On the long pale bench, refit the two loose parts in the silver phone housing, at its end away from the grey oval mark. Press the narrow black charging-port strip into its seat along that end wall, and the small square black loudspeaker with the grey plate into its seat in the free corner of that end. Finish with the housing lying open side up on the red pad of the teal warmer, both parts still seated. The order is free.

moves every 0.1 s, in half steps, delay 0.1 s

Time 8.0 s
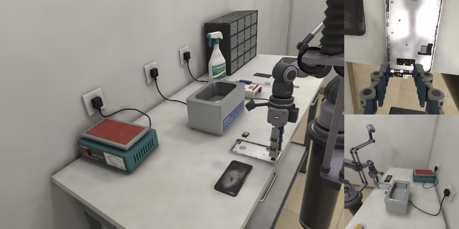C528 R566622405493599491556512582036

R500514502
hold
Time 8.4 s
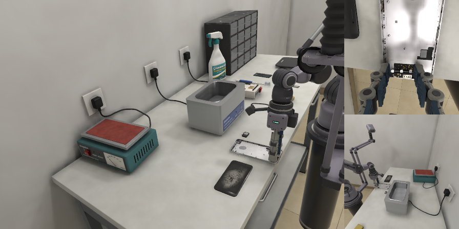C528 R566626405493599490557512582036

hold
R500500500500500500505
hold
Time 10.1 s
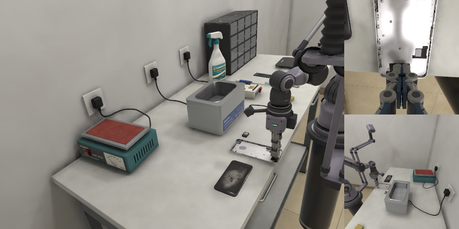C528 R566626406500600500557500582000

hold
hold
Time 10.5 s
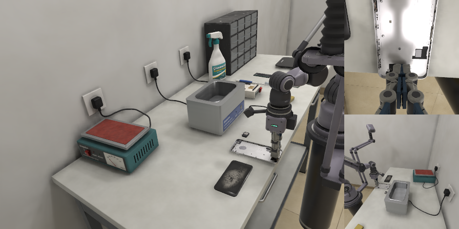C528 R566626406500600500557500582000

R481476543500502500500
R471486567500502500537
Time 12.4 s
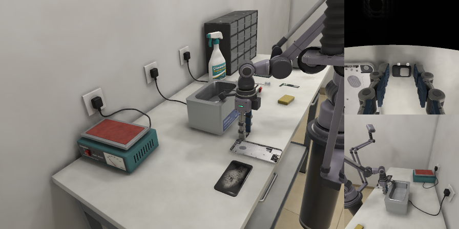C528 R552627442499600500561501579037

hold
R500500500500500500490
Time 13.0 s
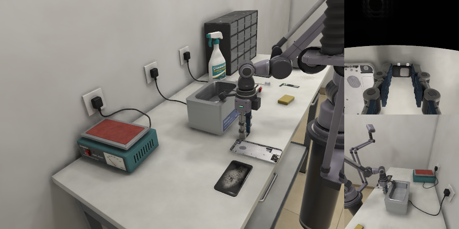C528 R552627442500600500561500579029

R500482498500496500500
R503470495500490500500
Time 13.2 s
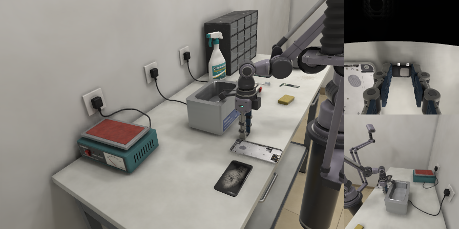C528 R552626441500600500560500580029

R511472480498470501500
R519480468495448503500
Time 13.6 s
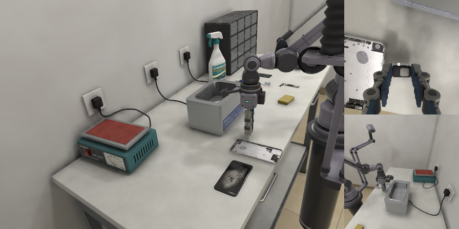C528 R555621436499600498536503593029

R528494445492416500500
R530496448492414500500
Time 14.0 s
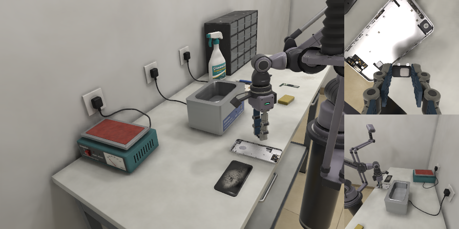C528 R561619425502600492473508596029

R529496450493420496500
R526496455493426496500
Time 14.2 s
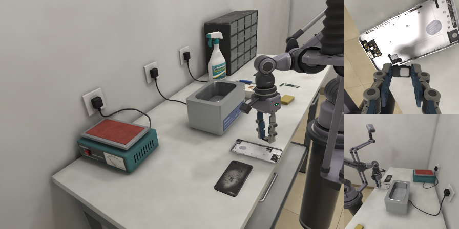C528 R564619419506599491445510583029

R519496468495446497500
R512498478497466497500
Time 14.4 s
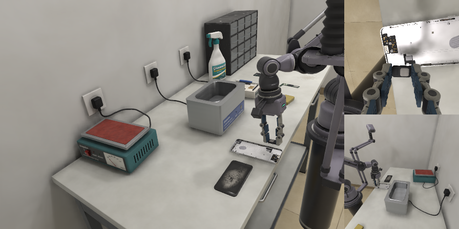C528 R567618414510599491425513565029

R507500489499484498500
hold
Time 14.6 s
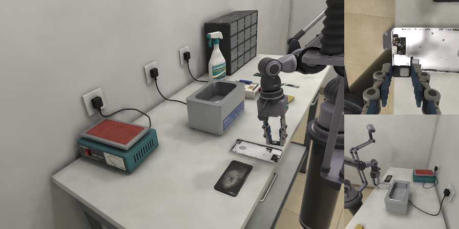C528 R568618413511599492419514557029

hold
R500512502498500500500
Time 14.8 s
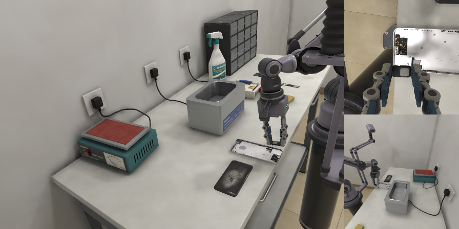C528 R568618412512599492419514557029

R500524502
R498530501
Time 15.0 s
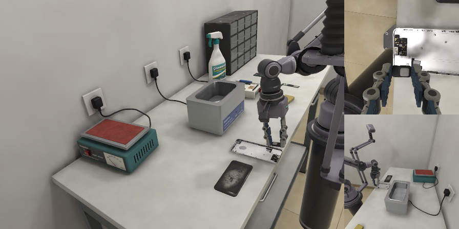C528 R568620413512599491419515556029

R498528500
R500520500
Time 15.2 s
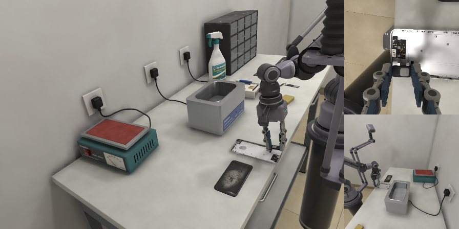C528 R568624413512599491419515556029

R500512500
hold
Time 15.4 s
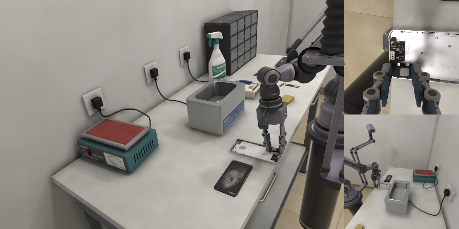C528 R568625413512599491419515556029

hold
hold
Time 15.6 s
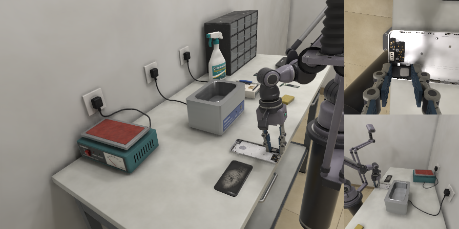C528 R568626413512599491419515556029

hold
R500500502
hold
R500500500500500500505
hold
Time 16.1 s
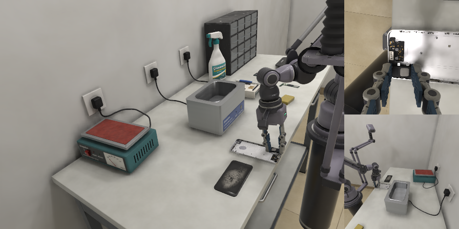C528 R568626413512599491419515556029

hold
hold
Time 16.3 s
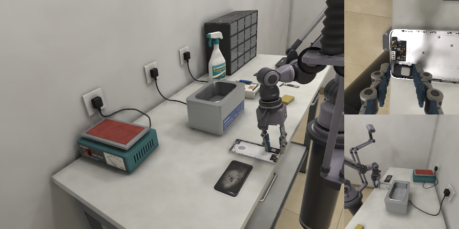C528 R568626413512599491419515556034

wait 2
R500494500
R500490500502500500500
R500492500504500507500
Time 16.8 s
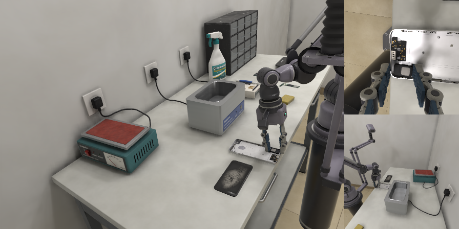C528 R568625413512599491419515556034

R498498500509500513466
R498500500511500515500
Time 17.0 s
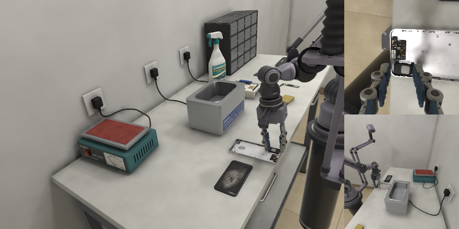C528 R568624413510599493419512557034

R498500500511500515500
hold
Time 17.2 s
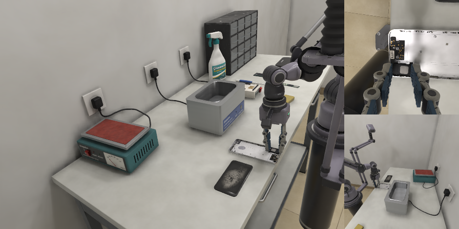C528 R568624413504600497418505557018

R500502500503500503500
R500508500
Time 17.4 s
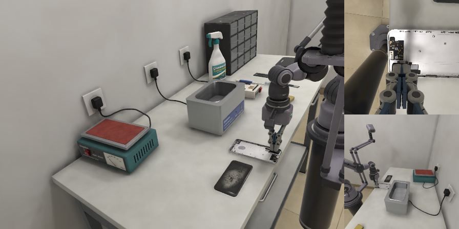C528 R568624413500600499418501557000

R500512500
R500512500
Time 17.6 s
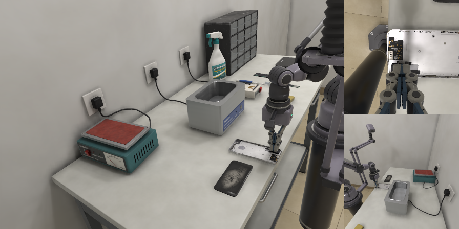C528 R568625413500600500418500557000

R500508500
R500506500
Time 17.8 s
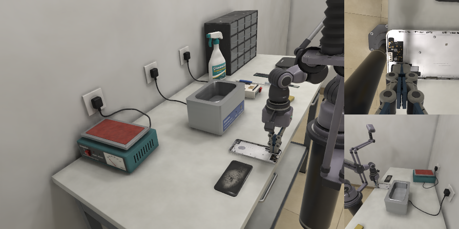C528 R568626413500600500418500557000

hold
hold
R498492500498510501500
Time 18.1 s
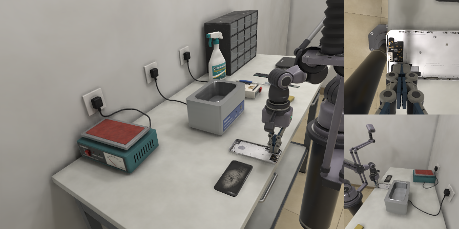C528 R568626413500600500418500557000

R496480499495526505540
R490480498492550508540
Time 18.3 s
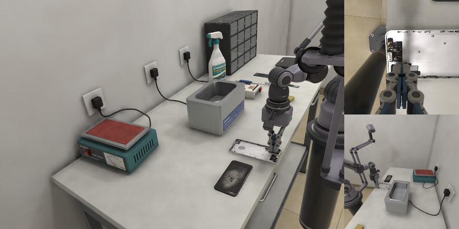C528 R567625413499600499421500562000

R486488497491574512540
R482492497490586516540
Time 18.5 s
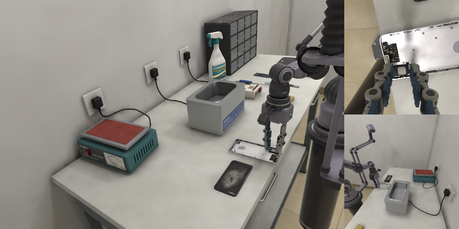C528 R566623412495600496437500578038

R484494498491590518540
R484494498495590519536
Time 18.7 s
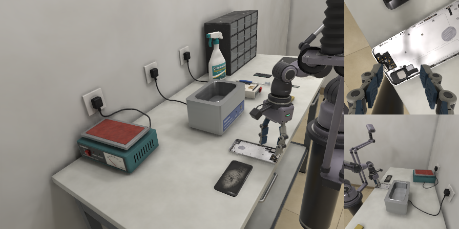C528 R564622412487599495465500594067

R484494498499586520500
R484492500501584519500
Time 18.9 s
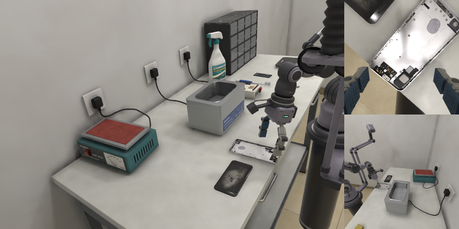C528 R563621412479598500498500600092

R485492502504582517500
R487496503503558513500
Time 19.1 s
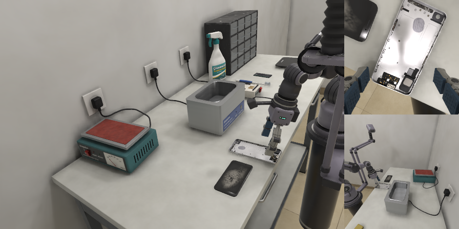C528 R561621412474596508529500596092

R495498503501524504500
R500500502500506500500
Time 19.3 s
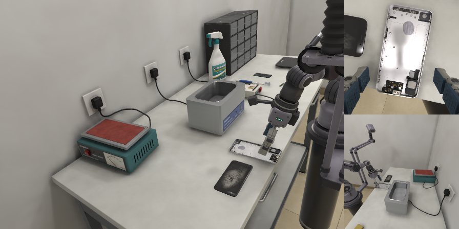C528 R560620412472595514545500589092

hold
hold
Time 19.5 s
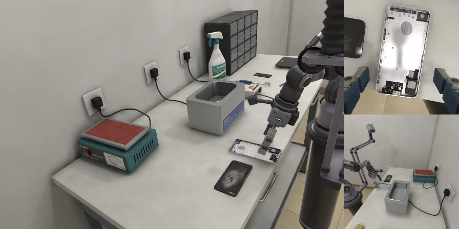C528 R560620412472595514546500589092

R485504509503506505500
R471510517507514512500
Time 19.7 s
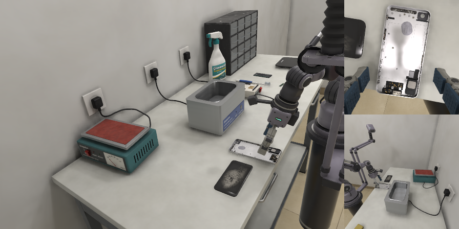C528 R559620412472595514547500589092

R464518522509516515500
R468526519507514512500
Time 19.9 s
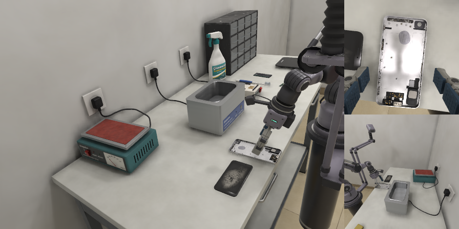C528 R556622414468593519552500586092

R481528512504508507500
R493526504503504503500
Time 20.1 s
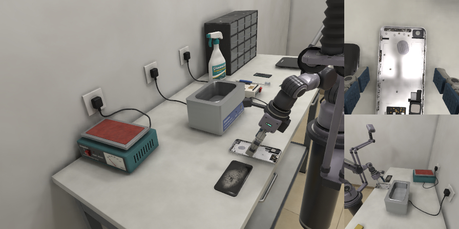C528 R552625416465591523556501583092

R500516500
hold
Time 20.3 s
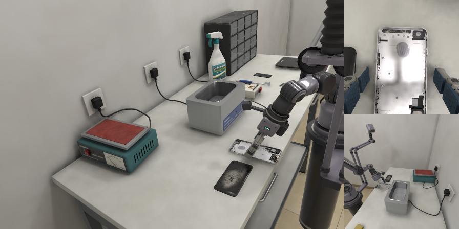C528 R552628416465590524557500582092

hold
hold
R500500500500500500460
